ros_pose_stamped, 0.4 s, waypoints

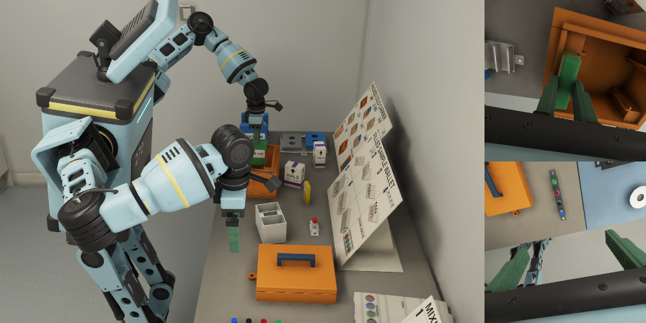R 411 -441 359, 1 0 -100, 0 -100 0, 110. L 424 369 143, 1 -1 -100, -6 -100 1, 21. Base. Camera 491 -1278 1036, -6 85 -51, 100 6 -2
right_pose: {position: {x: 0.4109, y: -0.4410, z: 0.3588}, orientation: {x: 1.000, y: 0.000, z: 0.006, w: 0.001}}
right_gripper: {position: 0.1100}
left_pose: {position: {x: 0.4241, y: 0.3690, z: 0.1427}, orientation: {x: 1.000, y: -0.030, z: 0.004, w: 0.006}}
left_gripper: {position: 0.0214}
base: {forward: 0.0000, left: 0.0000, turn_left: 0.000}

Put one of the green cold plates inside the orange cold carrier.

right_pose: {position: {x: 0.4105, y: -0.4412, z: 0.3589}, orientation: {x: 1.000, y: 0.000, z: 0.006, w: 0.000}}
left_pose: {position: {x: 0.4237, y: 0.3690, z: 0.1281}, orientation: {x: 1.000, y: -0.029, z: 0.005, w: 0.006}}
left_gripper: {position: 0.0000}
base: {forward: 0.0000, left: 0.0001, turn_left: 0.000}
